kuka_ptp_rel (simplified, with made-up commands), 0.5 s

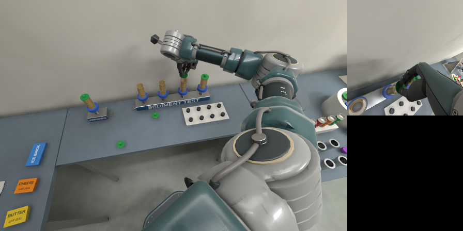R joints 50 66 -54 101 39 -100 103, 513 -430 218, 1 1 -100, 23 -97 0, 6, tips 15 34 124, 24 53 124, 7 56 126, -10 43 56, -22 42 51. Torso joints 762. Base. Head -38 58. Camera 107 -49 709, 42 -33 -85, -62 -78 0

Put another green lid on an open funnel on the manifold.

PTP_REL {A1 -0.96, A2 -1.36, A3 -1.24, A4 -1.97, A5 -1.71, A6 0.35, A7 -0.49}
GRIP(0.0)
